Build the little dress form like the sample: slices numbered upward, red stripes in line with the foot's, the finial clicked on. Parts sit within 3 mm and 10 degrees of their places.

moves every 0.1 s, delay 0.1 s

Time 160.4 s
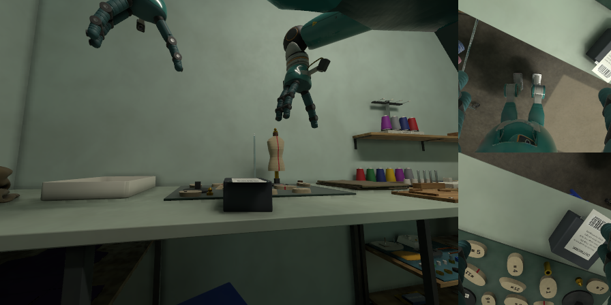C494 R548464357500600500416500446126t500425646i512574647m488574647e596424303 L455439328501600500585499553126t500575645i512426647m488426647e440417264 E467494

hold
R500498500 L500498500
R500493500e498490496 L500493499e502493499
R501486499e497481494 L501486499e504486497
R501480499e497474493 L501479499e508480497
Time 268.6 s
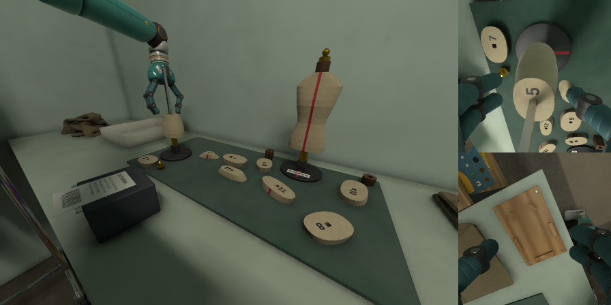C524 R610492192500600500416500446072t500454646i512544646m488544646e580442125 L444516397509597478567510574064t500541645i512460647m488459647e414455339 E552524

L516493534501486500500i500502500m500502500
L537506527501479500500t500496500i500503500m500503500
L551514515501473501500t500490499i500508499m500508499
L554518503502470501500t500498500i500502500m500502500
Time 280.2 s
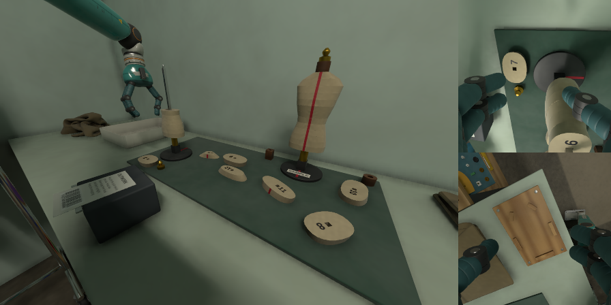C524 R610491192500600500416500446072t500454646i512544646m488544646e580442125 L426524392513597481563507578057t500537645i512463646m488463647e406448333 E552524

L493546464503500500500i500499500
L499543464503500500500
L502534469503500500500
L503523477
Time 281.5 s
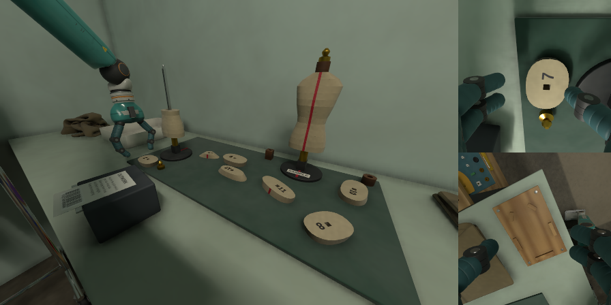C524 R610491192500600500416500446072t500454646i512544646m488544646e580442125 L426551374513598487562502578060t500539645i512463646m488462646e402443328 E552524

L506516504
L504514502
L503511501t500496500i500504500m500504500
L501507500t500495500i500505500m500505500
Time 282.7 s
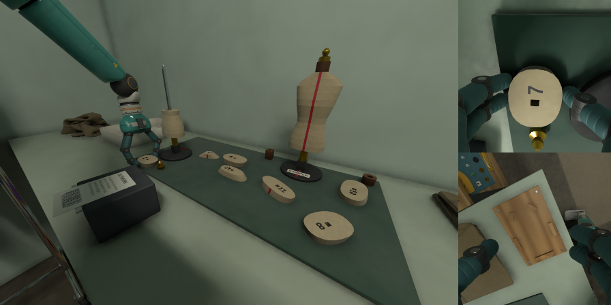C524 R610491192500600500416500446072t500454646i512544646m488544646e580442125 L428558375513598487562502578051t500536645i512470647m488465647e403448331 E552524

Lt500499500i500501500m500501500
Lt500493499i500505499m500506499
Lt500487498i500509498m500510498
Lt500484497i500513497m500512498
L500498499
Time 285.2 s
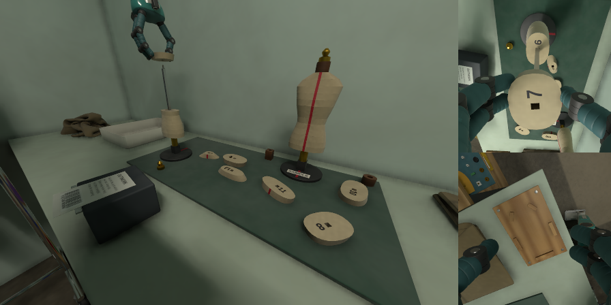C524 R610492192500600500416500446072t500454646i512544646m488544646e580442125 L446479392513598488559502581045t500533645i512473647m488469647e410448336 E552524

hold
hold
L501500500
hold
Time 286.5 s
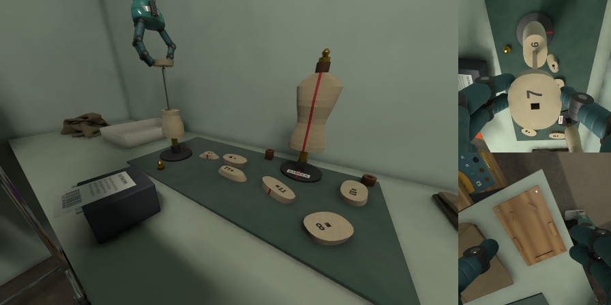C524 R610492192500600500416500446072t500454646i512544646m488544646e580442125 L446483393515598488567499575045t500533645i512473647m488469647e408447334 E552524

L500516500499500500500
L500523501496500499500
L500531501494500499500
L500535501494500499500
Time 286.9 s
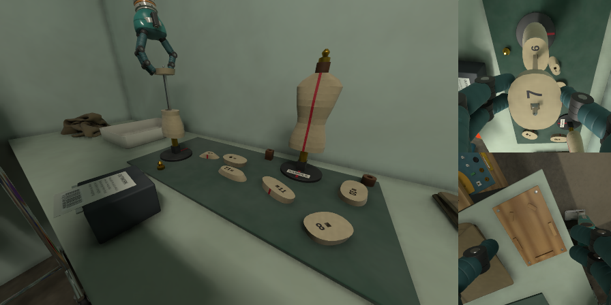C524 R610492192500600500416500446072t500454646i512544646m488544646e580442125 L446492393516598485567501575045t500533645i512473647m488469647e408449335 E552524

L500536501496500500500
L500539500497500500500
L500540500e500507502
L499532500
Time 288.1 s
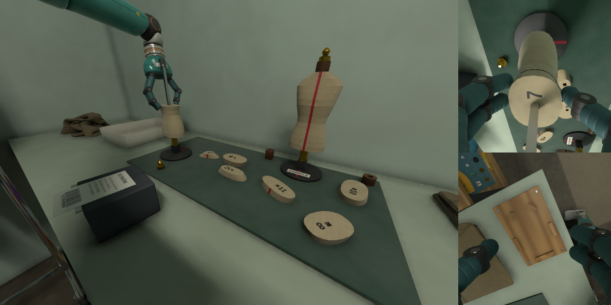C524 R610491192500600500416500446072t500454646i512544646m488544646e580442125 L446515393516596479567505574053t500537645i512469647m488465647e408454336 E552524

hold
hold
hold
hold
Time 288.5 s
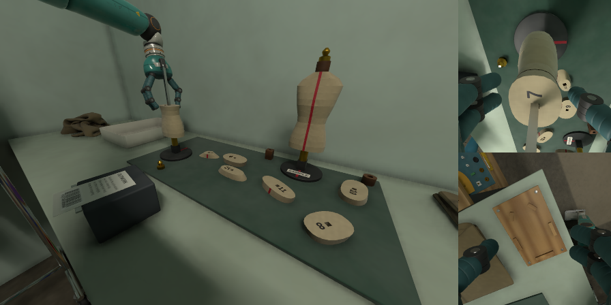C524 R610491192500600500416500446072t500454646i512544646m488544646e580442125 L446515393516596479567505574068t500543645i512458647m488458647e408454336 E552524

hold
L494487506
L488474510
L493471501501500501500
L504475486503500502500
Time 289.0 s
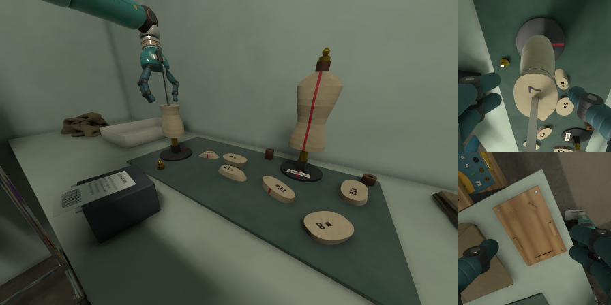C524 R610491192500600500416500446072t500454646i512544646m488544646e580442124 L443507395516597480567505574068t500543645i512458647m488458647e409453336 E552524

L518481470504500503500
L529488458503500503500
L535492453503500503500
L536492453503500503500e496471479
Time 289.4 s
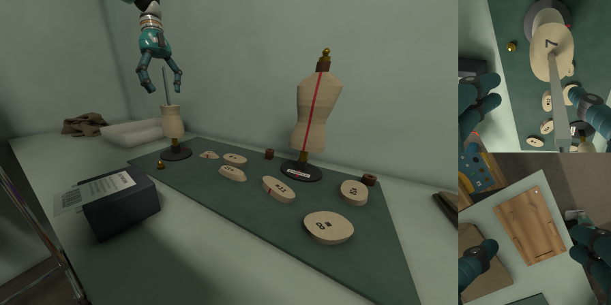C524 R610491192500600500416500446072t500454646i512544646m488544646e580442125 L454501379511598485566504575068t500543645i512458647m488458647e406435326 E552524

L536491453503500502500
L536491453504500502500
L535492454504500503500
L535492454503500503500
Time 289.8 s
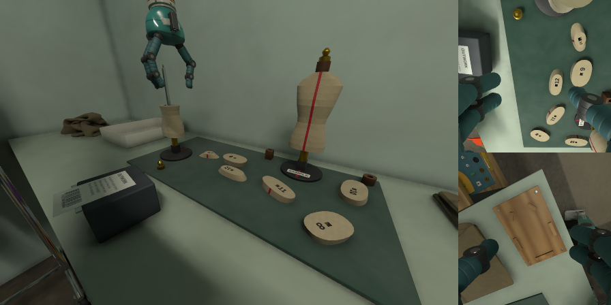C524 R610491192500600500416500446072t500454646i512544646m488544646e580442125 L469497359506599491566502575068t500543645i512458647m488458647e405427320 E552524

L535492455503500502500
L534491456503501502500
L532491459503500502500e516495506
L531492461503500502500e525479496
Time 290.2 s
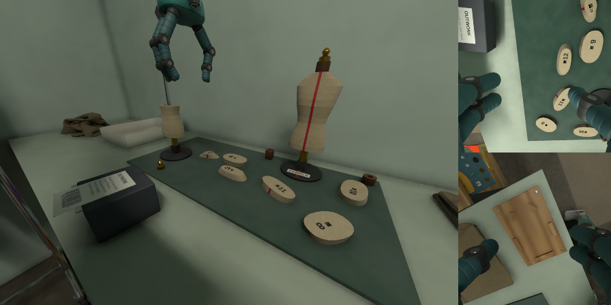C524 R610491192500600500416500446072t500454646i512544646m488544646e580442125 L483494340502600497567501575068t500543645i512458647m488458647e410426322 E552524

L528493465502500502500
L522495472501500501500e524479492
L514496483501500500500e513490496
hold
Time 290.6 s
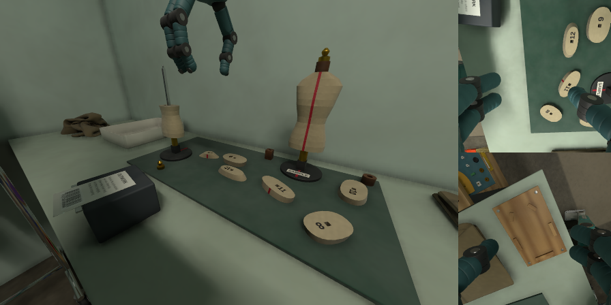C524 R610491192500600500416500446072t500454646i512544646m488544646e579442125 L492491328500600500567500575068t500543645i512458647m488458647e419417318 E552524

hold
hold
hold
hold
L500500500
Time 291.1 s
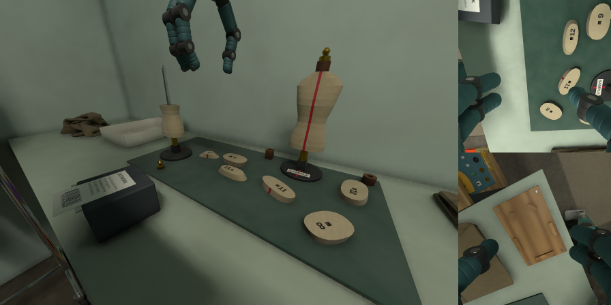C524 R610491192500600500416500446072t500454646i512544646m488544646e580442125 L492491328500600500567500575068t500543645i512458647m488458647e419417319 E552524

B500501501
B500502503
B500503506
B500503508
B500504510
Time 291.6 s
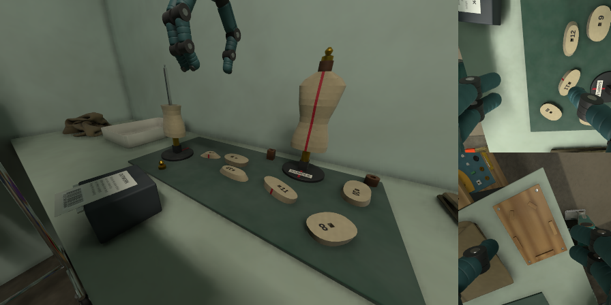C524 R610491192500600500416500446072t500454646i512544646m488544646e580442125 L492491328500600500567500575068t500543645i512458647m488458647e419417319 E552524

B500505512
B501506514
B501507515
B500508515
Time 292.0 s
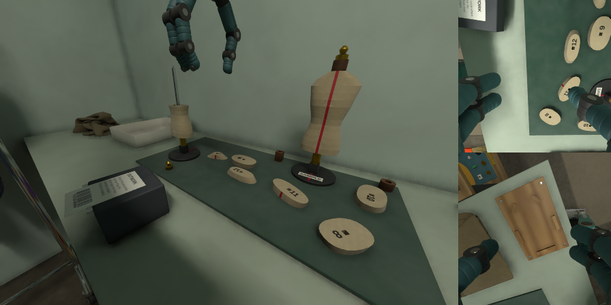C524 R610491192500600500416500446072t500454646i512544646m488544646e580442126 L492491328500600500567500575068t500543645i512458647m488458647e419417319 E552524

B500508516
B500508517
B500508518
B500508517
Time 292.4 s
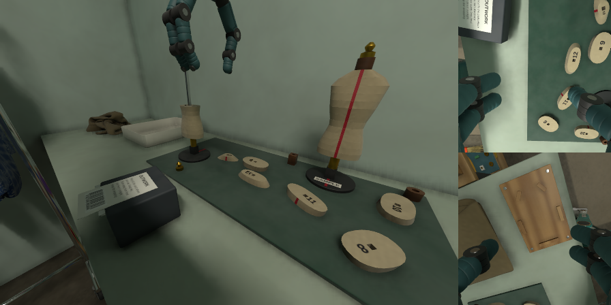C524 R610491192500600500416500446072t500454646i512544646m488544646e580442126 L492491328500600500567500575068t500543645i512458647m488458647e418417319 E552524

B501507516
B501507516
B500507515
B500506513
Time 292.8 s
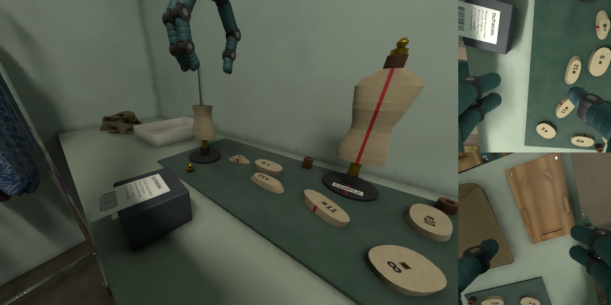C524 R610491192500600500416500446072t500454646i512544646m488544646e580442125 L492491328500600500567500575068t500543645i512458647m488458647e419417319 E552524

B500506512
B500505510
B500504508
B500503506
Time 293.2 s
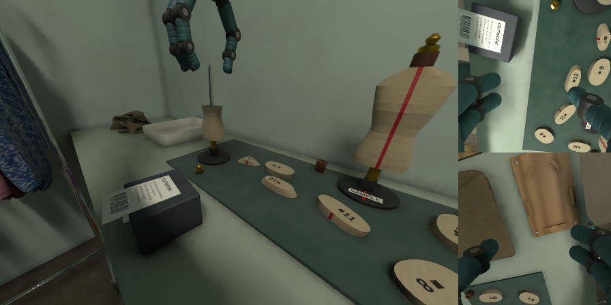C524 R610491192500600500416500446072t500454646i512544646m488544646e580442125 L492491328500600500567500575068t500543645i512458647m488458647e419417319 E552524

B500502504
hold
hold
hold
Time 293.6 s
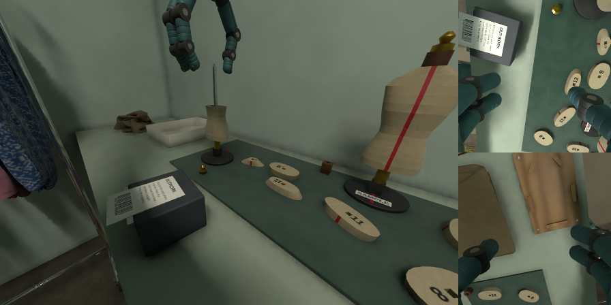C524 R610491192500600500416500446072t500454646i512544646m488544646e580442125 L492491328500600500567500575068t500543645i512458647m488458647e420417319 E552524

hold
hold
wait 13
E491500
E468500
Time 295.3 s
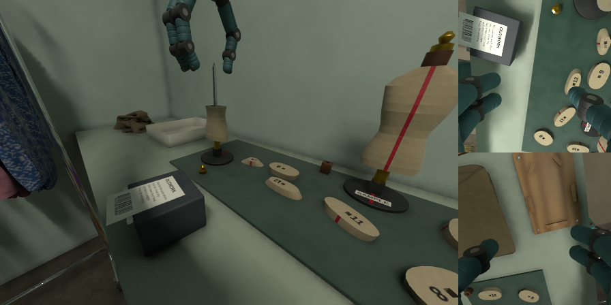C524 R610491192500600500416500446072t500454646i512544646m488544646e580442125 L492491328500600500566500575068t500543645i512458647m488458647e419417319 E552524

E440500
E422500
E425500
E448500
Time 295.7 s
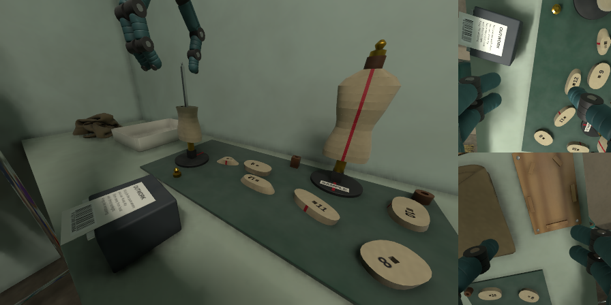C524 R616491219500600500431500427072t500454646i512544646m488544646e603442147 L469491324500600500547500588068t500543645i512458647m488458647e401417297 E538524

hold
hold
hold
hold
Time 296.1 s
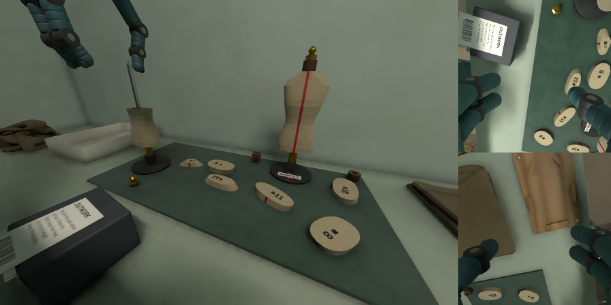C524 R617491235500600500442500419072t500454646i512544646m488544646e613442162 L457491319500600500534500594068t500543645i512458647m488458647e393417283 E530524

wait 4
L499499502
L497497504501499499500
L495496505501497498500
L494496506501497498500e492504497
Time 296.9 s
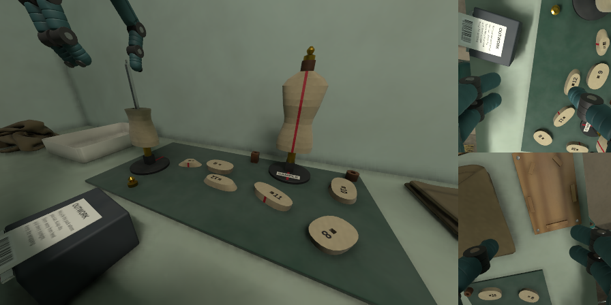C524 R617491236500600500442500419072t500454646i512544646m488544646e613442162 L456491319501600500534499594068t500543645i512458647m488458647e392417283 E530524

L493495508501497498500e492504496
L491494510501496497500e490506496
L490493511501496496500e488508497
L489493511501496496500
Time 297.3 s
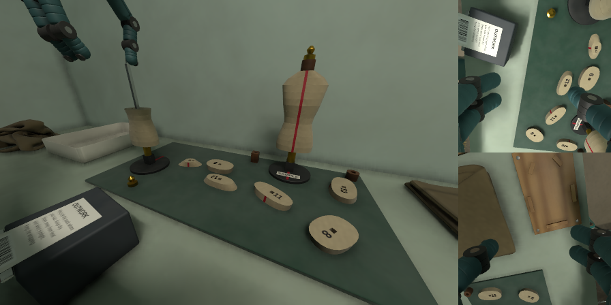C524 R617491236500600500442500419072t500454646i512544646m488544646e613442162 L453488324505600502528497596068t500543645i512458647m488458647e387421282 E530524

L489494511501496496500
L489495512500495496500
L489496512500495495500e487515501
L490497512500496495500e487518503
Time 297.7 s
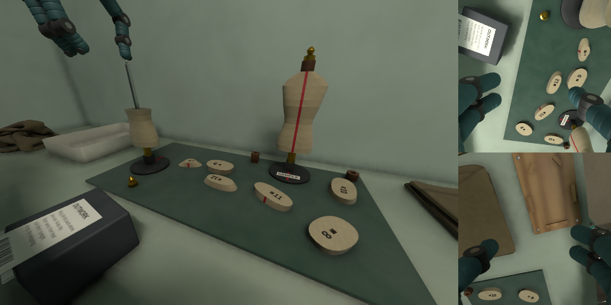C524 R617491236500600500442500419072t500454646i512544646m488544646e613442162 L448485329512599503521494598068t500543645i512458647m488458647e381426282 E530524

L491498512500497495500e489519505
L493500512499497495500e491519507
L495501512498498495500e493519509
L497503512497499496500e495520512
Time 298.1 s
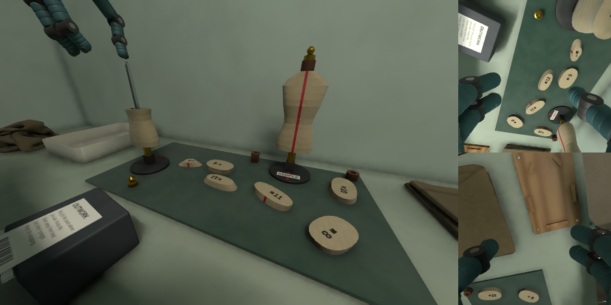C524 R617491236500600500442500419072t500454646i512544646m488544646e613442162 L445485333519598503517494598068t500543645i512458647m488458647e377432283 E530524

L500504512497499496500e498519514
L502503511498500497500e500517514
L505503510498501498500
L508504510498502499500
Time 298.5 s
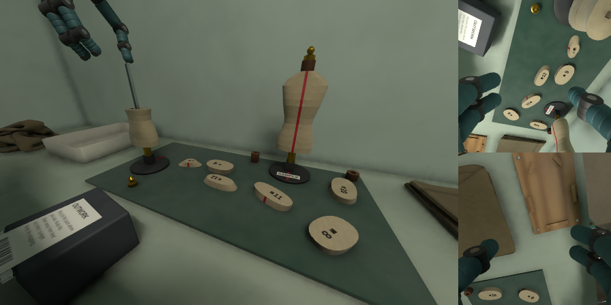C524 R617491236500600500442500419072t500454646i512544646m488544646e613442162 L445486339525597499516497599068t500543645i512458647m488458647e377442290 E530524

L510504510498503500500e508512519
L512502509498504500500e511508519
L514500508498504501500e513504518
L514501508498504502500e515505519
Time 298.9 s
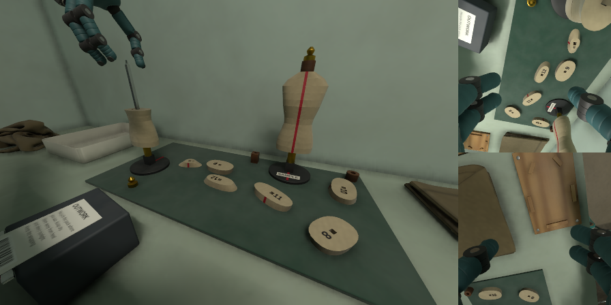C524 R617491236500600500442500419072t500454646i512544646m488544646e613442162 L450487343525597494520500598068t500543645i512458647m488458647e381446298 E530524

L514497508500504503500e515501516
L514497507500504504500e517497515
L514494506501504504500e517493513
L513494505501504505500e516492513
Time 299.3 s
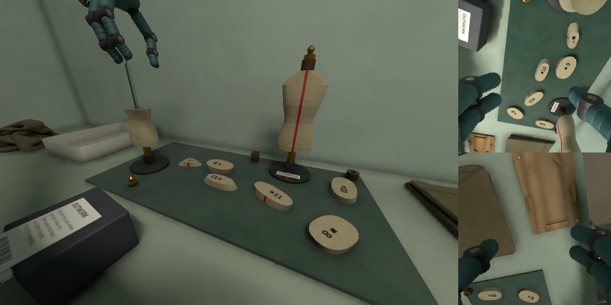C524 R617491236500600500442500419072t500454646i512544646m488544646e613442162 L455486345521597492525502597068t500543645i512458647m488458647e386446304 E530524

L511493505502504506500e516490511
L510493505502503506500e516489509
L509492505502503505500e515489508
L508490504503502505500e513489506
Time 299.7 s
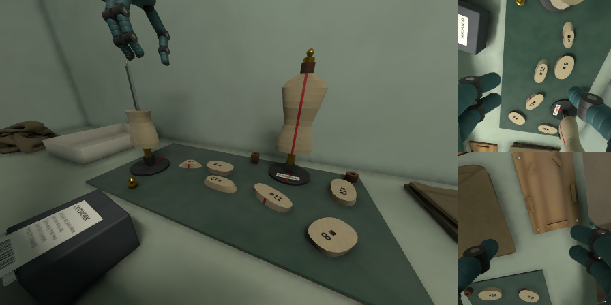C524 R617492235500600500442500419072t500454646i512544646m488544646e613442162 L461484348511599494531503595068t500543645i512458647m488458647e395442309 E530524

L506490503503502505500e512490505
L505490503503502505500e511490504
L504491503502501504500e510490503
L503493503502500503500e508491502
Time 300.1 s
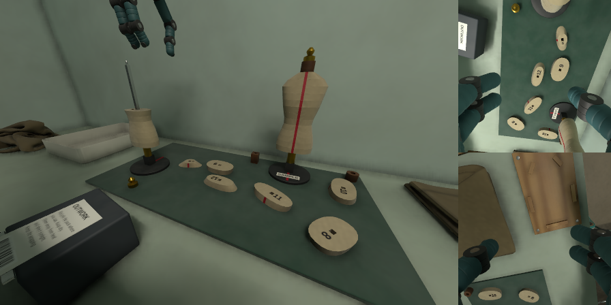C524 R617492236500600500442500419072t500454646i512544646m488544646e613442162 L463480349505600497534501594068t500543645i512458647m488458647e399438310 E530524

L503494502502500503500e506492501
L502496501e505494501
L501497501501501501500
hold
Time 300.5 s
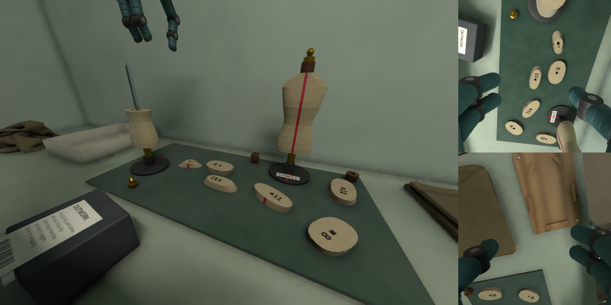C524 R617492235500600500442500419072t500454646i512544646m488544646e613442162 L464478350501600499534500594068t500543645i512458647m488458647e402435310 E530524

L500499500
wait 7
R500500501
R498499507
R495498518499500499500e507503521
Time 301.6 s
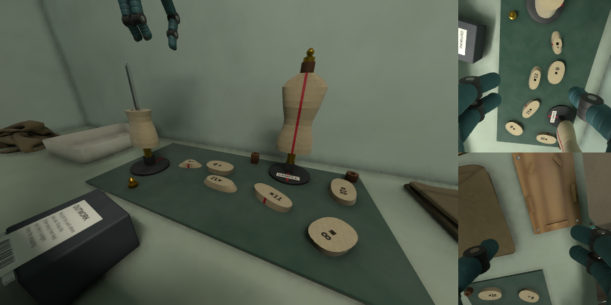C524 R617492236500600500442500419072t500454646i512544646m488544646e614442163 L464477350500600500535500594068t500543645i512458647m488458647e402435310 E530524

R491498530499500498500e510505532 L500500500
R487500537e511506539 L500500500
R484499538501500500500e507506538
R484502531501500501500e506509534
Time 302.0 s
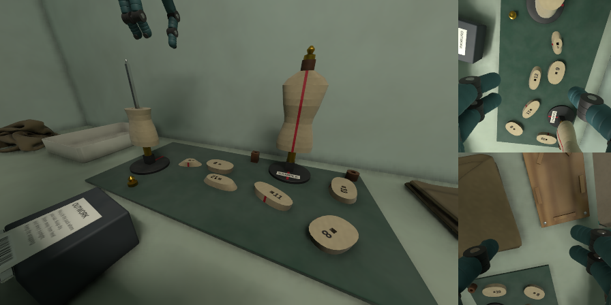C524 R613490249501600499442500419072t500454646i512544646m488544646e618444178 L464476350501600500535500594068t500543645i512458647m488458647e402434310 E530524

R489503520501500501500e504508521
R495501509501500501500e502506510
Re501503502
hold
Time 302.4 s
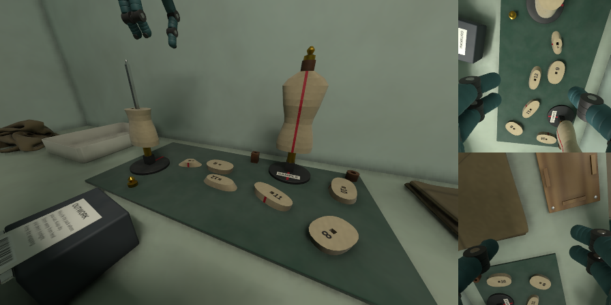C524 R609491256500600500442500419072t500454646i512544646m488544646e619446184 L464476350500600500535500594068t500543645i512458647m488458647e402435311 E530524

hold
R505500487 L510511493500497500500m500501500
R510500473 L522521486499493499500e506499504
R515500460 L532529479499491498500
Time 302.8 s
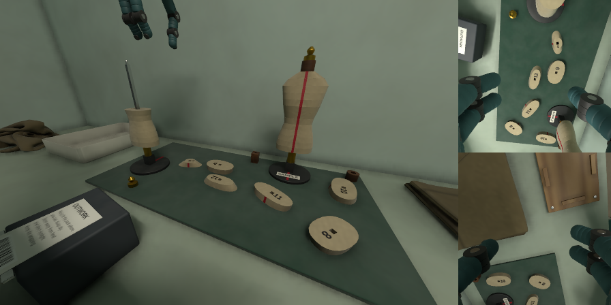C524 R610491253500600500442500419072t500454646i512544646m488544646e618446178 L467480348501600500532500595068t500543645i512458647m488458647e403435311 E530524

R516500456 L537533475499490498500
R513500463 L538537474499489498500
R509499475 L538537475499488497500
R505500488 L538536475499488497500e521504511
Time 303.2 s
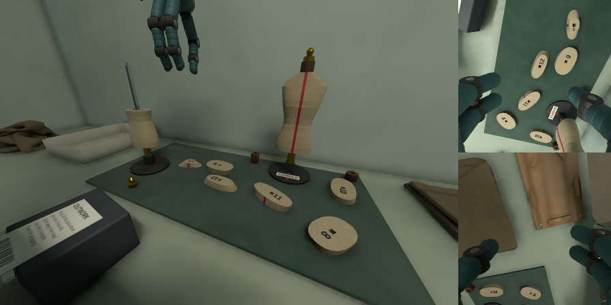C524 R615491238500600501442501419072t500454646i512544646m488544646e615445165 L480492339503600499519501598067t500543645i512458647m488459647e408436315 E530524

L538536475500489497500e526503511
R500500500 L539536475500489497500e529505512
L538535474500489497500
L538538474499489497500
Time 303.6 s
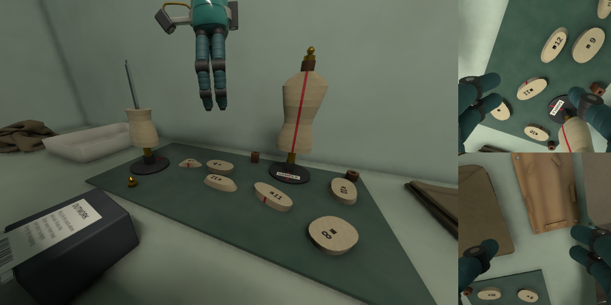C524 R616491235500600500442500419072t500454646i512544646m488544646e614444161 L499509327507600499500501600067t500543645i512458647m488459647e423439321 E530524

L538535475500488496500
L538536475500488497500
L538536474500489497500
L539536475501489497500e546514503
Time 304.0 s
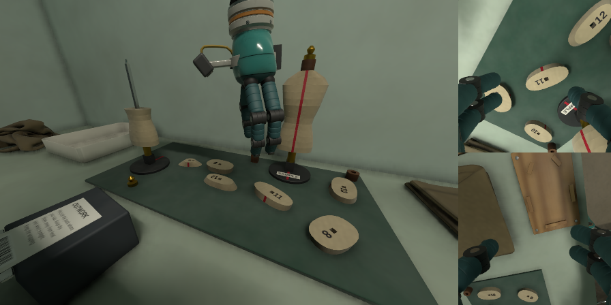C524 R616491235500600500442500419072t500454646i512544646m488544646e614444161 L515525315511599500483502599067t500543645i512458647m488459647e440444325 E530524

L538536475501488497500e548515500
L537535475501489497500e547518497
L535535475500490497500e544522496
L530527481500491497500
